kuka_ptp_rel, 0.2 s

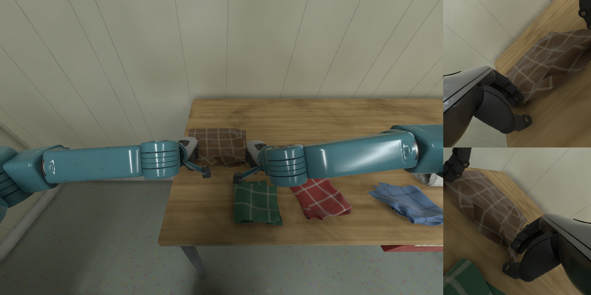R joints 104 35 -104 125 -148 80 -83, 534 -94 823, 18 2 -98, 98 6 18, 28, tips 15 25 124, 21 68 125, 4 69 125. L joints 89 36 -88 122 28 -85 84, 550 93 822, 18 -2 -98, -98 6 -18, 28, tips 15 -26 125, 21 -68 125, 4 -68 125. Torso joints 172. Base. Head 0 45. Camera 211 0 1226, 71 0 -71, 0 -100 0

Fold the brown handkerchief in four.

R: PTP_REL {A1 0.03, A2 -0.79, A3 0.26, A4 0.68, A5 1.17, A6 2.34, A7 1.07}
R: GRIP(31.1)
R: SET_thumb({thumb_x -0.2, thumb_y -1.8, thumb_z 0.0})
R: SET_index({index_x 0.1, index_y 1.9, index_z 0.1})
R: SET_middle({middle_x 0.0, middle_y 1.1, middle_z 0.0})
L: PTP_REL {A1 -0.17, A2 -0.32, A3 0.53, A4 1.61, A5 1.22, A6 -2.87, A7 1.30}
L: GRIP(30.8)
L: SET_thumb({thumb_x -0.1, thumb_y 1.7, thumb_z 0.0})
L: SET_index({index_x 0.0, index_y -1.1, index_z 0.0})
L: SET_middle({middle_x 0.0, middle_y -2.0, middle_z 0.0})
